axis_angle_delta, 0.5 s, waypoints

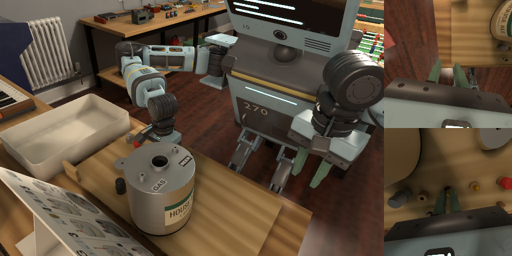R 435 -229 841, 1 0 -100, 1 -100 0, 11. L 476 184 1076, 0 0 -100, -27 -96 -1, 30. Base. Camera 889 169 1432, -67 -43 -61, -57 82 5

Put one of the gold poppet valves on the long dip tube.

right position: 0.3 0.9 4.3; gripper: 0.0
left position: 0.0 0.0 0.0
base: 0.0 0.0 0.0
